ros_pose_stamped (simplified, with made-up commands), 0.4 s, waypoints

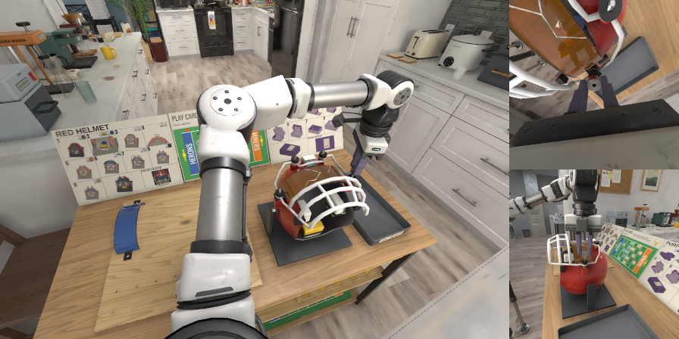R 529 -490 289, 0 0 -100, 84 -55 0, 24. Base. Head -25 43. Camera 245 -36 701, 66 -31 -68, -43 -90 0
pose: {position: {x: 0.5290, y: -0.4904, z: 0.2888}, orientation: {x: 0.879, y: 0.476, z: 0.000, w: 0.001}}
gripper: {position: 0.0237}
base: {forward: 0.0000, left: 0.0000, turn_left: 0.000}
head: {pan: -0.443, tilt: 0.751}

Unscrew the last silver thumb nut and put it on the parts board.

pose: {position: {x: 0.5320, y: -0.4707, z: 0.3619}, orientation: {x: 0.890, y: 0.457, z: 0.000, w: 0.002}}
gripper: {position: 0.0002}
base: {forward: 0.0000, left: -0.0001, turn_left: 0.000}
head: {pan: -0.446, tilt: 0.750}
